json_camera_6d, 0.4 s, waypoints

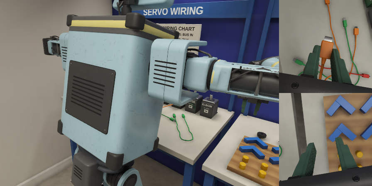R 483 79 824, 14 81 57, 85 20 -49, 36. L -282 -173 1377, -23 66 72, 90 -13 41, 20. Base. Camera 566, 2 -94 -34
{"right": {"position": [0.483, 0.079, 0.824], "rotation": [0.513, -0.553, 0.657, 0.847, 0.204, -0.490], "gripper": 0.036}, "left": {"position": [-0.282, -0.173, 1.377], "rotation": [-0.365, -0.743, 0.560, 0.901, -0.132, 0.412], "gripper": 0.020}, "base": [0.000, 0.000, 0.000]}

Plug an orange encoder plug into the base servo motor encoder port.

{"right": {"position": [0.483, 0.079, 0.824], "rotation": [0.513, -0.553, 0.656, 0.847, 0.204, -0.490], "gripper": 0.036}, "left": {"position": [-0.164, -0.157, 1.292], "rotation": [-0.169, -0.761, 0.626, 0.978, -0.053, 0.200], "gripper": 0.000}, "base": [0.000, 0.000, 0.000]}
